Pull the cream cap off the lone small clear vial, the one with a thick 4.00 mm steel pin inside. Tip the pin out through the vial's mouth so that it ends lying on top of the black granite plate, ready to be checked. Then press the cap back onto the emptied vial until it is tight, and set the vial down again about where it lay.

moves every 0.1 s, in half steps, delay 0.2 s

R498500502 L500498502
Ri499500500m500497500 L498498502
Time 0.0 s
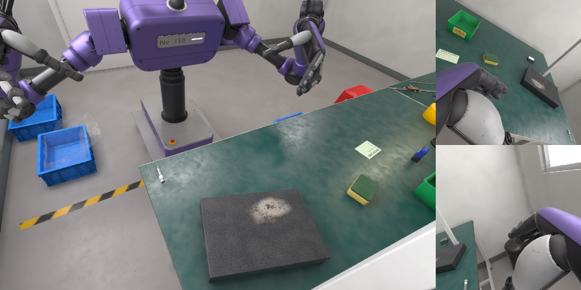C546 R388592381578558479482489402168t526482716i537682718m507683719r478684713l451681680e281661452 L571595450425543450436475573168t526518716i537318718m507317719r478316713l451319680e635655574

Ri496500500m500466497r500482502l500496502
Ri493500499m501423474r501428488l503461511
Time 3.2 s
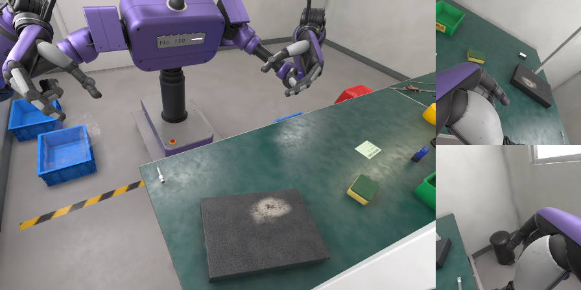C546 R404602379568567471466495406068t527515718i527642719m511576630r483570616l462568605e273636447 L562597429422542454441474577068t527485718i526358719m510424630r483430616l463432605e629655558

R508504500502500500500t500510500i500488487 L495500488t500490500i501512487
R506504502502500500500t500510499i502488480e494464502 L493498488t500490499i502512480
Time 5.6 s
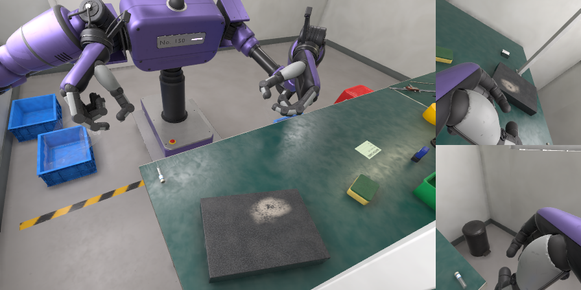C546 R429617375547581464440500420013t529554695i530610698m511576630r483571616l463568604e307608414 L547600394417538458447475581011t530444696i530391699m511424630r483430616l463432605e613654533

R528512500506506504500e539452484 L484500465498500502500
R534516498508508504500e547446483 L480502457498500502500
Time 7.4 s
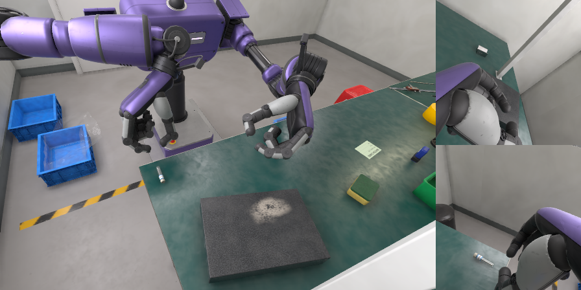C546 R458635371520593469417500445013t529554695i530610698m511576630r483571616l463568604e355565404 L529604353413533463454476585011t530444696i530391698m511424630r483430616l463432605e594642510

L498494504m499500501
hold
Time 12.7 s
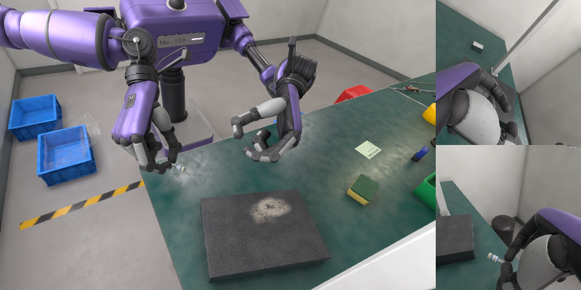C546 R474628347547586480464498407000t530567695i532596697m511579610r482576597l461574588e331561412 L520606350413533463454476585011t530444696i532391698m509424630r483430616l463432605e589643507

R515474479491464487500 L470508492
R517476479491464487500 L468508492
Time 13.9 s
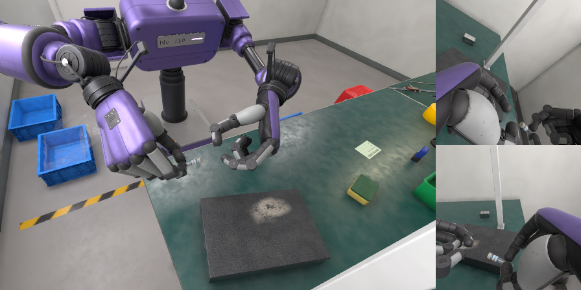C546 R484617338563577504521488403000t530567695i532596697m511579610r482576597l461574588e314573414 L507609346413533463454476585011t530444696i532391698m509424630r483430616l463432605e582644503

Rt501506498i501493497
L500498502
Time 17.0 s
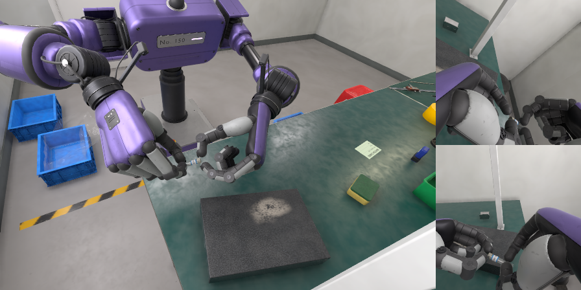C546 R484617338564577504521488403000t530567695i532596697m512579609r482576597l461574588e314573414 L495613340409533474464472589002t529439696i531398698m511425629r483430616l463432605e576636497

Lt500496500i501505500
Lt500497500i501505500
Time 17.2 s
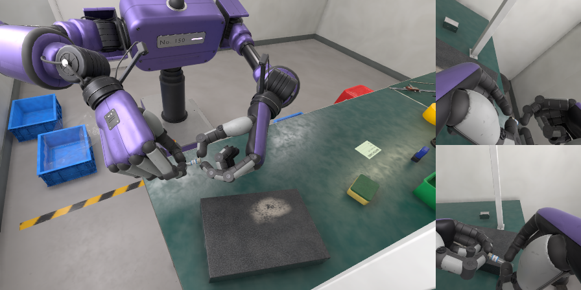C546 R484617338564577504521488403000t530567695i532596697m512579609r482576597l461574588e314573414 L495613340409533474464472589000t529438696i532400698m511424630r483430616l463432605e576636497

Lt500501500i501506500
Lt500498498i500503497m500500498r500499498l501500498
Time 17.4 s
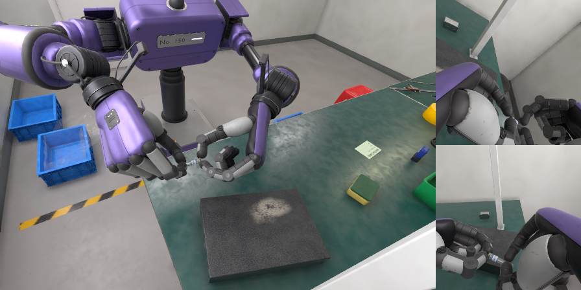C546 R484617338564577504521488403000t530567695i532596697m512579609r482576597l461574588e314573414 L495613340409533474464472589000t529435696i532403699m510424630r483430616l463432605e576636497

Lt500497498i500502497m500500496r500499496l501499496
Lt501494498i500503498m500500495r500499496
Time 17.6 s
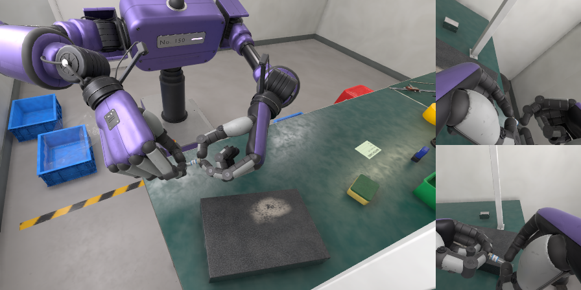C546 R484617338564577504521488403000t530567695i532596697m512579609r482576597l461574588e314573414 L495613340409533474464472589000t529435696i533405699m510424630r483430616l463432605e576636497

Lt501494499i500505499m500500496r500499496l500499497
Lm501500495r500499496l500499496
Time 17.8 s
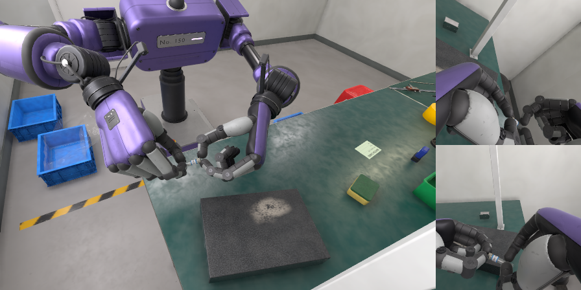C546 R484617338564577504521488403000t530567695i532596697m512579609r482576597l461574588e314573414 L495613340409533474464472589000t529435695i533405698m510424628r483429614l463431603e576636497

Lt501493498i500506498m501500494r500500495l500499496
L500496504i501506497m501500495r499499495l501499496
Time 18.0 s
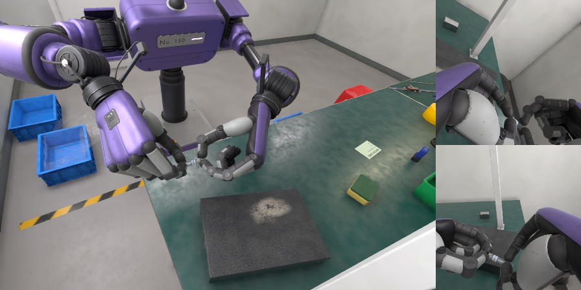C546 R484617338564577504521488403000t530567695i532596697m512579609r482576597l461574588e314573414 L495613340409533474464472589000t529435696i532405698m510424625r483429611l463431601e576636497

Rt501506498i501492496m500500501 Lt501492497i501507497m500500495r499499495l501499496
L502496502t501491496i501508496m500499495r500499496l500499496
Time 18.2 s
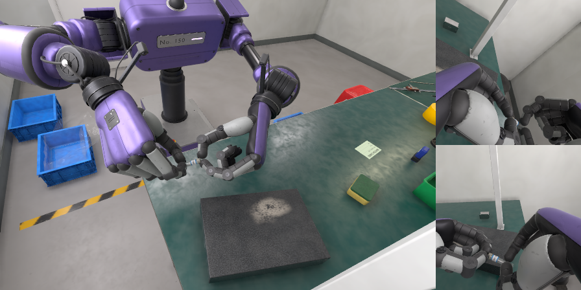C546 R484617338564577504521488403000t530567695i532596697m512579609r482576597l461574588e314573414 L496613340409533474464472589000t529435696i532405699m511424621r483429608l462430598e576636497

L504496502m500499495r500499496l500499496
L504496504m500499496r500499496l500499496
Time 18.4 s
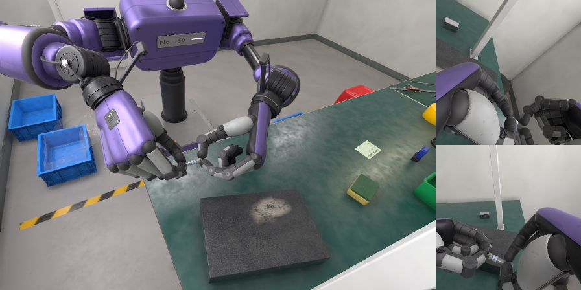C546 R484617338564577504521488403000t530567695i532596697m512579609r482576597l461574588e314573414 L496613340409533474464472589000t529435696i532405699m511424618r483428605l463429595e576636497

L506496504m500499496r499498497l500499497
Rt501508497i502491495 L508494504t502489496i502510495m500499497r499498498
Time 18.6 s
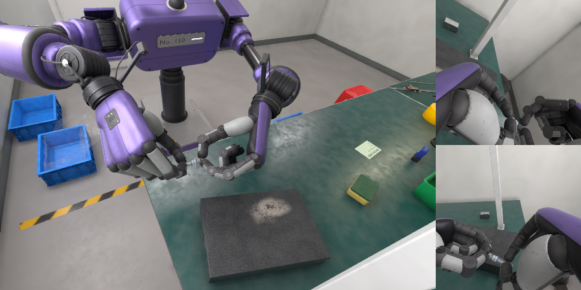C546 R484617338564577504521488403000t530567696i532595697m512579609r482576597l461574588e314573414 L496613340409533474465472589000t529435696i531405699m511423614r483428602l462428592e576636497

R498498502t500510496i502490494r499500500 L512494505t502488495i502510494r499498498
Rt501509497i502491495 L516492505t501491496i501508495r500498498
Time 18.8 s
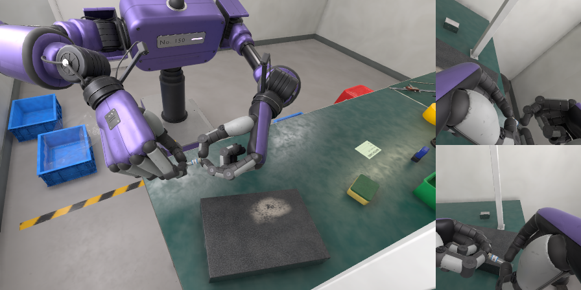C546 R485617338564577504521488403000t531566696i532595697m512579609r482576597l461574588e314573414 L496613341409533474464472589000t529435696i531405699m512422612r483427600l462427590e577636497

Rt500506498i501493496 L520490507
L526486507
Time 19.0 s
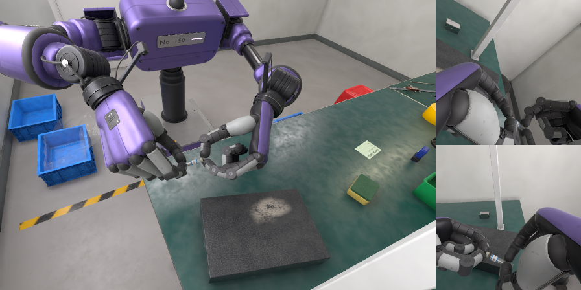C546 R484617338564577504521488403000t531566696i532595697m512579609r482576597l461574588e314573414 L498613341409533474464472589000t529434696i532405699m512422610r482426599l461427590e577636498

L530486508
L530486508
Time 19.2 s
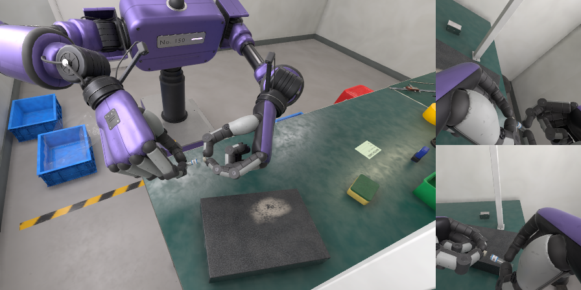C546 R484617338564577504521488403000t531566696i532595697m512579609r482575597l461574588e314573414 L500612341409533474464472589000t529434696i531405699m512422610r482425598l461427589e578636498

L522490507
hold
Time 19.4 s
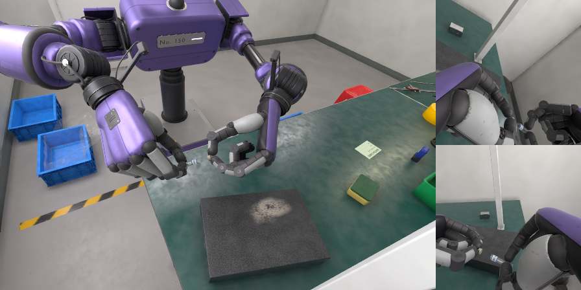C546 R484617338564577504521488403000t531566696i532595697m512579609r482575597l461574588e314573414 L503611342409532474464472589000t529434696i531405699m512422610r483425598l461427589e580635499

Li502509496
L498498502
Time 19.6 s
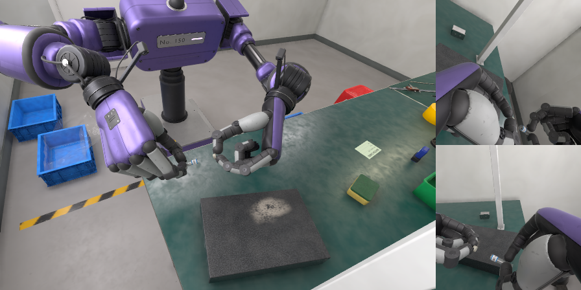C546 R484617338564577504521488403000t531566696i532595697m512579609r482575597l461574588e314573414 L506610342409533474464472589000t529434696i531405699m512422610r483425598l461427589e581635499

hold
Li501508496
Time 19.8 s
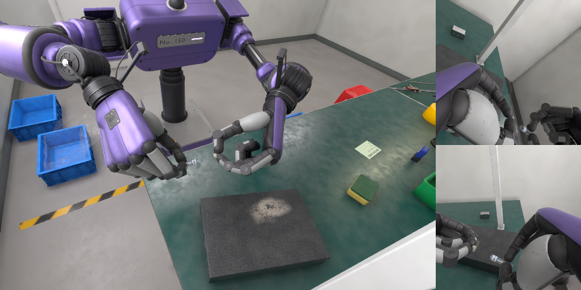C546 R484617338564577504521488403000t531566696i532595697m512579609r482575597l461574588e314573414 L506610342409533474465472589000t529434696i531405699m512422610r483425598l461427589e581635499

R500498500
R507502490496498500500 L506496506
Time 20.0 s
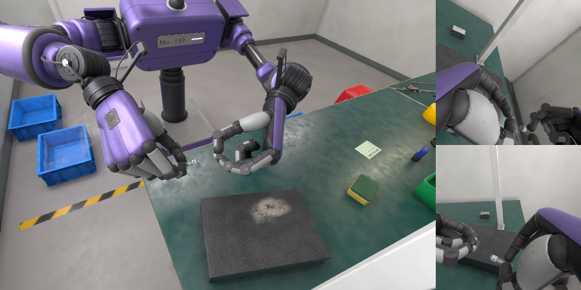C546 R484617338564577504521488403000t531566696i532595697m512579609r482575597l461574588e314573414 L506610342409533474464472589000t529434696i532405699m512422610r483425598l461427589e581635499

R515506479490492501500 L516492509
R526514459484486503500t500507497i502492495e549508475 L531486512i502509495
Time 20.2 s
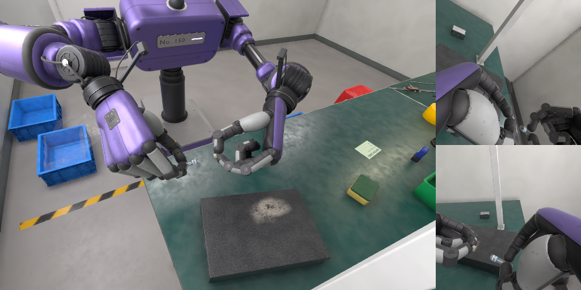C546 R484617338564577504521488403000t531566696i532595697m512579609r482575597l461574588e314573414 L506610342409533474464472589000t529434696i531405699m512422610r483425598l461427589e581635499

R537518444478482503500t500509496i502490494e560514469 L541480516t501489495i502511494
R544520434474478501500t500510496i502489494e566524466 L555476519t501490496i502509495m500499499l501499499
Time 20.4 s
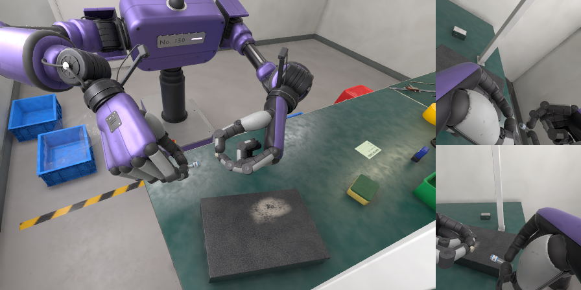C546 R486618336563578503524485404000t531566696i532595697m512579609r482575597l461574588e316574413 L508609343409533474464472589000t529434696i531405699m512422610r483425598l461427589e582635500

R546520430470478498500t500512495i502487493e568530466 L559472521t501489495i502511494
R542522432470482498500t501514494i503486492e570534466 L553478519t502487494i503512493l501500500
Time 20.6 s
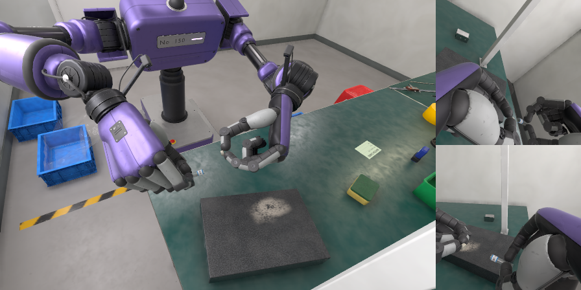C546 R490620330561579503532479408000t531566696i532595697m512579609r482575597l461574588e321574411 L512608344409533473464472589000t529434696i532405699m512422610r483425598l461427589e585635501

R538522436472486498500t501515493i503484491e566538470 L543480516t502485494i503514493
R535516442472488498500e566540472 L531482514t502484493i503516492m500500501
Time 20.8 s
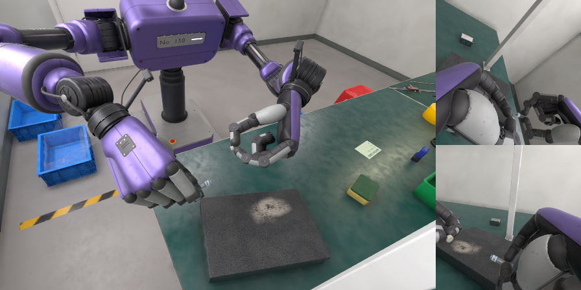C546 R495623322560580502542471414000t531566696i532595697m512579609r482575597l461574588e327576408 L519605347409532473463472589000t529434696i532405699m512421609r483425598l461426588e588634503

R533518448472488502500 L524488509t502482492i503517490
R532518466471492510500 L514494507
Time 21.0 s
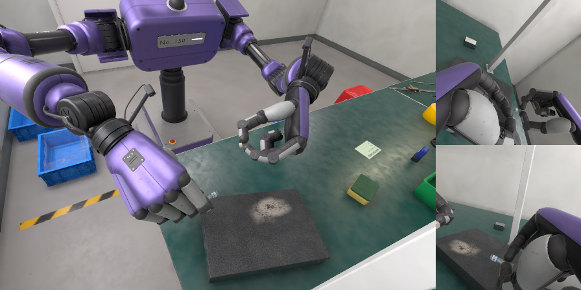C546 R500626315559581499549463421000t531567696i532595697m512579610r482575597l461574588e333579405 L523603348409532473464472589000t529434696i532405699m512421609r483425598l461427589e590633504

R527516485473498519500 Li502517490
R522506503473504523500 Lt501484493i501516491
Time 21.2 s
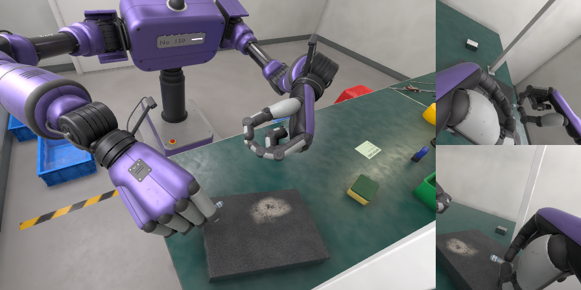C546 R504628310557582496556458428000t531566696i532595697m512579609r482575597l461574588e338583403 L526602349409532473464472589000t530434696i533405699m512421610r483425598l461427589e592633505

R517500513475504525500e556452499 Lt501489495i501512493m500500499r499499499
R513502513478504527500e554456503 Lt501492496i501509495l500500499
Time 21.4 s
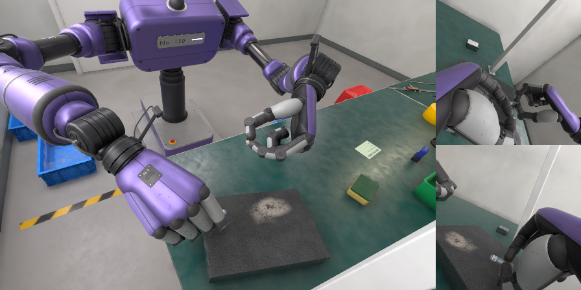C546 R506631307551585490561456434000t531566696i532595697m512579610r482575597l461574588e343582402 L527602349409533474464472589000t530434696i533405699m512421610r483425598l461427589e592632505

R511498513481502525500e554472499 Lt500492496
R509498511485500523500e554478499 Ll501500500
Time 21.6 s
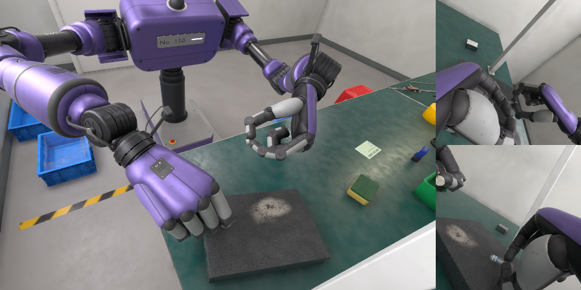C546 R508632307543588481564455437000t531566696i532595697m512579609r482575597l461574588e346576403 L527602349409533474465472589000t530434696i533405699m512421610r482424598l461427589e592632505

R506494506485500521500e550482499 Lt501490496i501510495
R507484510485500519500 Lt501491496i501509495
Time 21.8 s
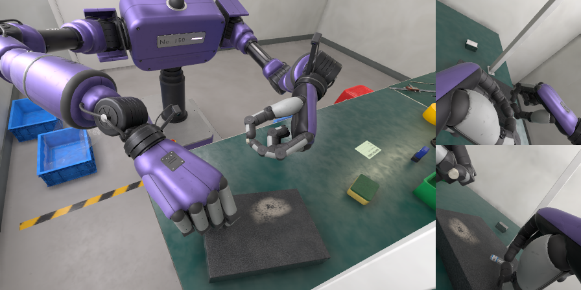C546 R509632308535590475567457440000t531566696i532595697m512579609r482575597l461574588e350571403 L527602350409533474465472589000t529434696i532405699m512421609r482424597l461427588e592632505

R505488512487500519500 Lt501490496i502510495
R504498506489500517500 Lt501488495i502512494
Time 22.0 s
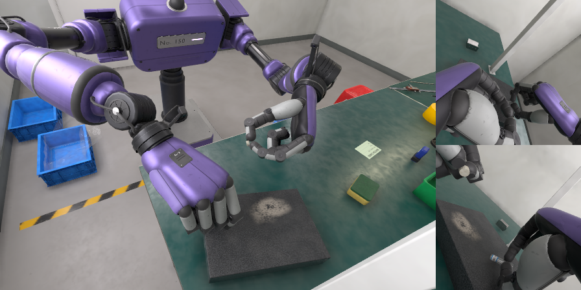C546 R509632307528591470571459442000t531567696i532595697m512579610r482575597l461574588e353568404 L527602349409532474465472589000t529434696i532405699m512421609r482424597l461427588e592632505

R498502502491500516500 Lt502486494i503513492
R492494500493500510500t501514494i503486492 Lt502485493i503515491m500500501
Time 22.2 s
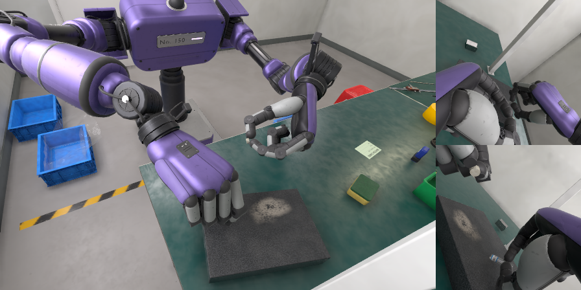C546 R509630308522591465573461444000t531567696i532595697m512579609r482575597l461574588e355565404 L527601350409533474465472589000t529434696i531405699m512421609r482424597l461427588e592632505

R486490495496500506500t501515494i503484491 Lt502487494i503513492
R480494491t501513495i503486492 Lt502485494i503515492
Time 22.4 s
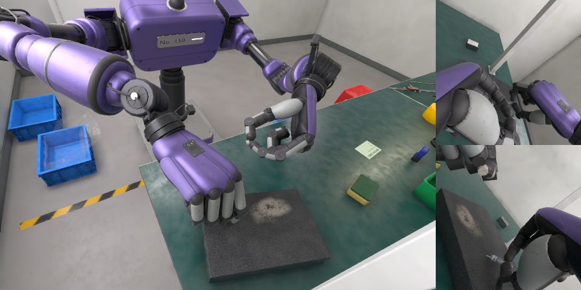C546 R509631308517591462575463446000t531567696i532595697m512579610r482575597l461574588e357564405 L527603349409533474464472589000t529434696i531405699m512421609r482424597l461426588e592632505

R479500489500500502500t500509496i502490494m500500499r500501499e514512495 Lt501489495i502511494m500500499
R479500489t500506498i502493496e514510495 Lt501492496i501508495
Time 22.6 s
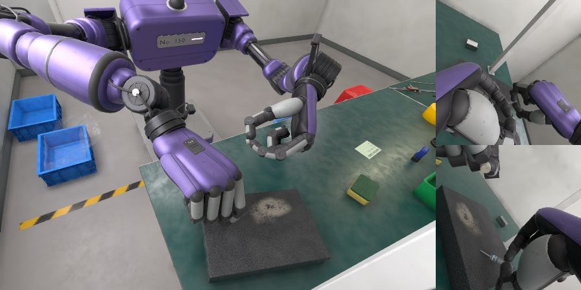C546 R507630307514590460576464446000t531567696i532595697m512579610r482575597l461574588e358563405 L527602350409532474465472589000t529434696i532405699m512421610r482424597l461426588e592632505

R481496489498500502500t500508497i502491495
R479488487500500498500t500509496i502490494
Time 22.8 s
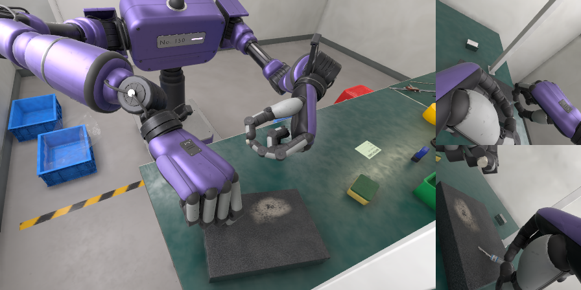C546 R505630305514591460577465446000t531567696i532595697m512579609r482576597l461574588e356563405 L527602349409533474464472589000t529434696i532405699m512421610r482424597l461426588e592632505

R475484489506500492500t500511495i502488493m500500501r500500501 Lt501490496i502510495m500500501
R472482492513502485500t500513495i502486492 Lt501492497i501508496
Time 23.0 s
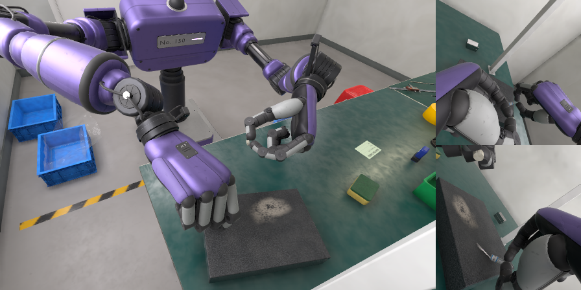C546 R503630304513590459577465447000t531567696i532595697m512579609r482576597l461574588e355562405 L527602349409532474465472589000t529434696i532405699m512421609r482424597l461426588e592632505

R472474502517506479500t501514494i503485491
R473472519521510475500t501513494i503486492r500500499
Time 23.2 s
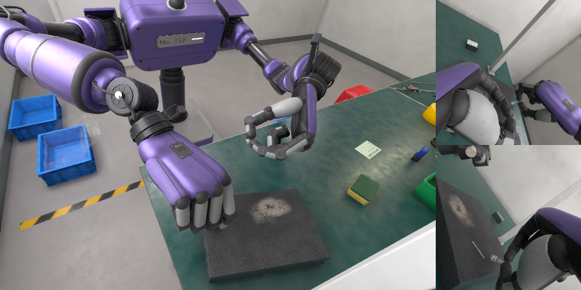C546 R501628303515591461576464446000t531566696i532595697m512579609r482576597l461574588e353563405 L527602349409533474464472589000t529434696i532405699m512421609r482424597l461426588e592632505

R474476537525514475500t501514494i503485491e474514501
R475486547527518479500t501515494i503484491e478508503
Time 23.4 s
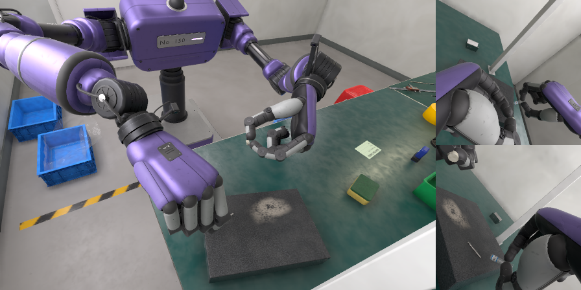C546 R498626303521592466572462442000t530567696i532595697m512579609r482576598l461574588e348565405 L527602349409533474464472589000t529434696i532405699m512421610r482424597l461426588e592632505

R477488549527518481500e480512501
R477490551527516481500e480512501 L494498500500500500500
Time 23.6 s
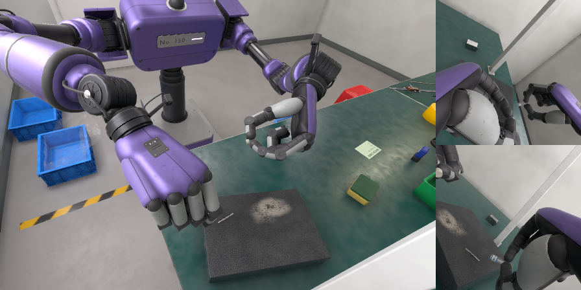C546 R496624306529592473565460435000t531567696i532595697m512579610r482576597l461574588e343566406 L527602349409533474465472589000t529434696i531405699m512421610r482424597l461426588e592632505

R477490551527516481500e482512501 L486500499
R477490553529516482500e482514501 L472508494t501491496i502509495l501500501
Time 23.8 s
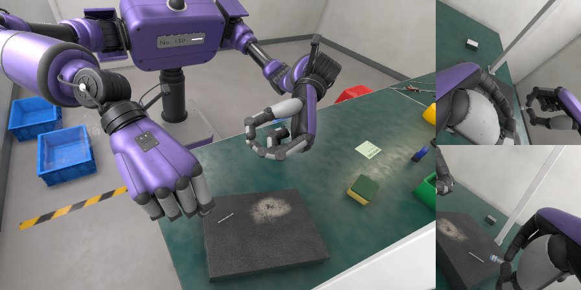C546 R494622312535591479557462427000t531567696i533595697m512579610r482576597l461574588e337566408 L527602349409533474465472589000t529434696i531405699m512421610r482424597l461426588e592632505

R477492553529516484500e484512501 L463514490i502508496
R477490551529516484500e480514503 L449516485t501490496i502510495
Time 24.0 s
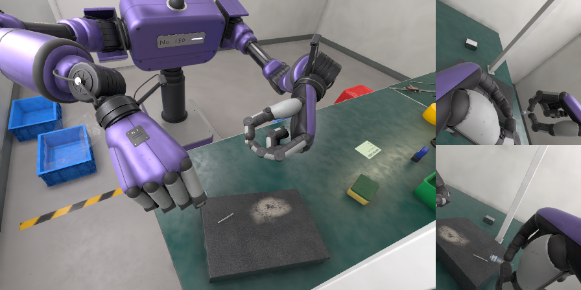C546 R492621317542590485548464420000t531567696i533595697m512579610r482576597l461574588e332566409 L526602349409533475465472589000t529434696i531405699m512421610r482424597l461426588e591632504

R477490553529514484500e482512503 L439516485t501491496
R477494553529514484500 L439520485t501489495i502511494
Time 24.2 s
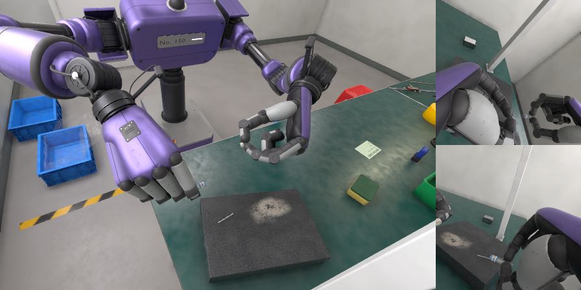C546 R490620323548587491540469414000t531567696i533595697m512579610r482576597l461574588e327567411 L522604348409533475465472589000t529434696i532405699m512421610r482424597l461426589e589632503

R479494549527514483500 L449520485t501487495i502512494
R482494541523510487500 L461514490t501486494i502514492
